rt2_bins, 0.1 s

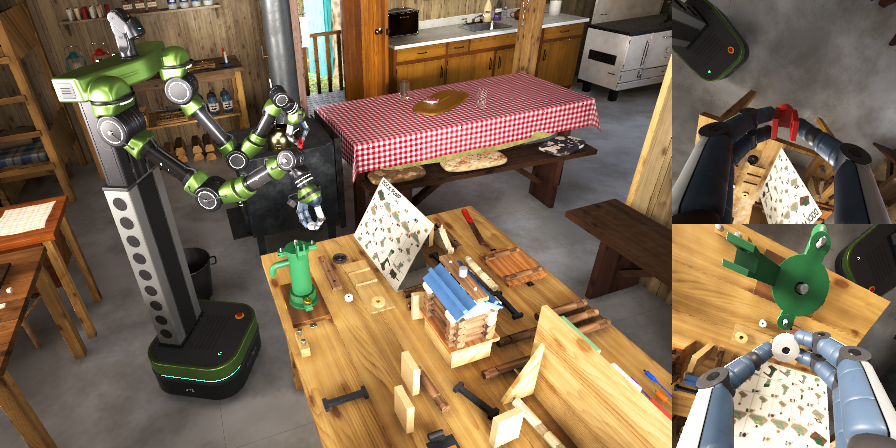R 739 -274 337, -1 0 -100, -84 54 0, 20, tips 0 -19 144, 12 20 146, -12 18 146. L 521 372 370, 0 1 -100, 67 74 1, 18, tips 0 18 144, 12 -17 145, -12 -18 145. Base. Camera 1133 -1573 1190, -20 82 -54, 98 19 -7

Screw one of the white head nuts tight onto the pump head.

0 128 128 128 128 128 128 244 128 128 128 128 128 128 128 128 128 128 128 128 128 128 128 247 128 128 128 128 128 128 128 128 128 128 128 128
